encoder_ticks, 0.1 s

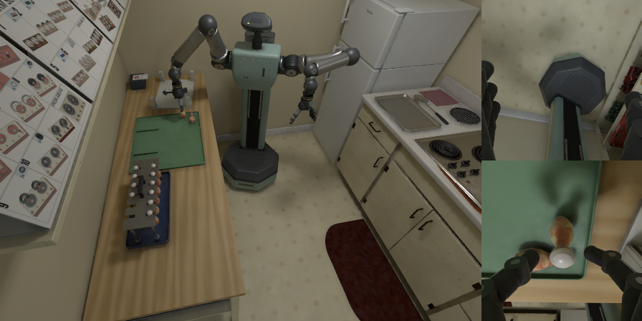R joints 147 -3 125 133 31 25 -62, 327 -458 103, -1 0 -100, -89 -45 1, 45, tips 0 -32 145, 23 100 131, 0 31 147, -23 102 129. L joints 155 67 -140 138 -83 23 -90, 355 341 131, 0 0 -100, 48 -88 0, 126, tips 0 76 145, 23 -74 147, 0 -74 147, -23 -74 147. Torso joints 673. Base. Camera 1650 154 1106, -67 -10 -74, -16 99 1
3717,2016,3471,3556,2403,2337,1346,45,0,-32,145,23,100,131,0,31,147,-23,102,129,3815,2815,453,3615,1102,2311,1026,126,0,76,145,23,-74,147,0,-74,147,-23,-74,147,673,0,0,2048

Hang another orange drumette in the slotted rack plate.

3726,2019,3469,3556,2402,2341,1422,46,0,-33,145,23,103,128,0,31,147,-23,102,130,3816,2815,454,3616,1101,2313,1026,126,0,76,145,23,-74,147,0,-74,147,-23,-74,147,672,0,0,2048
